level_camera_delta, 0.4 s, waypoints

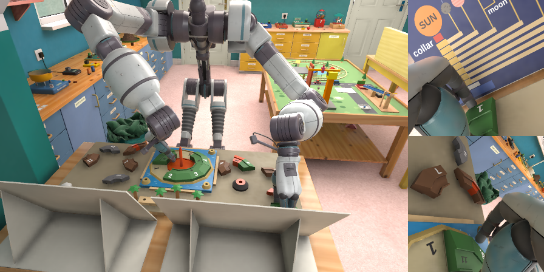R -151 596 845, 30 92 27, -66 0 76, 38, tips 22 18 154, 22 98 155, 9 55 83. L 231 611 568, 1 100 -1, -2 1 100, 30, tips 21 -23 153, 22 -93 155, 9 -53 89. Base. Camera 648, 0 52 85, 100 0 0

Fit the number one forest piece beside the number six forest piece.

R496484500499496501499t500500500i499499500m500499510 L486485507500506500485t501486498i502514498m500500493 B500500500
